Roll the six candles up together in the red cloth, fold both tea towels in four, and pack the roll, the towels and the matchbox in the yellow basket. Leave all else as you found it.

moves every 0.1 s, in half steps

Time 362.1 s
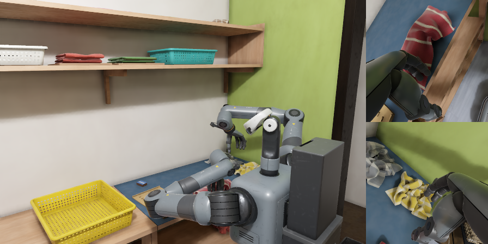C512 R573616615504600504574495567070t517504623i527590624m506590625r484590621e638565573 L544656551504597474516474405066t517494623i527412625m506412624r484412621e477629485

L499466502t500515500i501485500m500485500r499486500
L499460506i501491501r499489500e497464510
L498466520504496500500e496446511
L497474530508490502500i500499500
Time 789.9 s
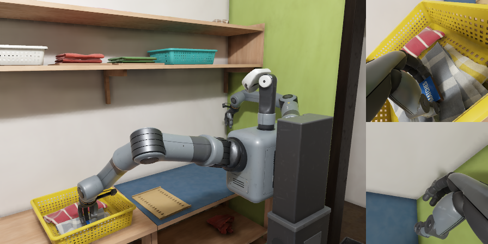C512 R577598692500600500484500599045t517516624i526578624m506578625r485578621e643550603 L406653494500600500556500417049t516488624i526423625m506422624r485429621e479555431

L495474509
L495474513500498500500
L492474518
L490478522500498500500
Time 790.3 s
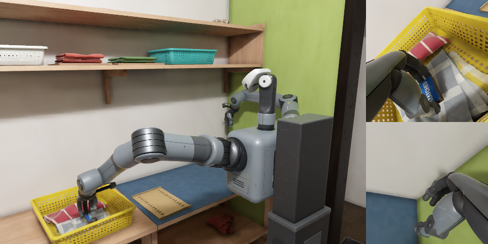C512 R577598692500600500484500599045t517516624i526578624m506578625r485578621e643550603 L405647496500600500556500417049t516488624i526423625m506422624r485429621e479554431

L486478529
L484480533500496500500
L482480538
L481482542500496500500
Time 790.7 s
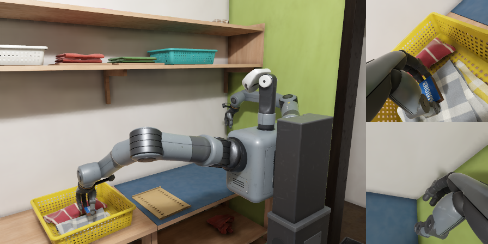C512 R577598692500600500484500599045t517516624i526578624m506578625r485578621e643550603 L401643504500600500558500419049t516488624i526423625m506422624r485429621e477555434

L478484545500496500500
L478488545502496501500
L479490546502496501500
L479494546499496502500
